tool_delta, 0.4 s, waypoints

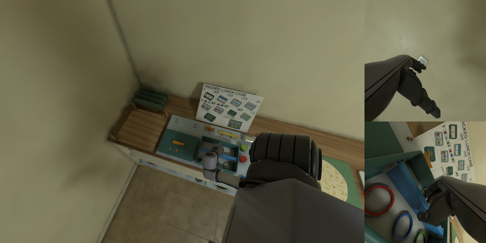R 238 886 271, 44 89 -8, 20 -2 98, 29, tips 15 24 124, 22 69 126, 5 67 125, -12 41 60, -27 39 55. L -310 656 -175, -60 80 -3, 77 56 -32, 96, tips 15 12 123, 26 -105 124, 5 -106 125, -16 -106 122, -40 -102 103. Base. Camera 953, 0 86 51, 100 0 0

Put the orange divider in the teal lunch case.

R497500494500500500499t500501501i500501500m500501500r500499505l500499504
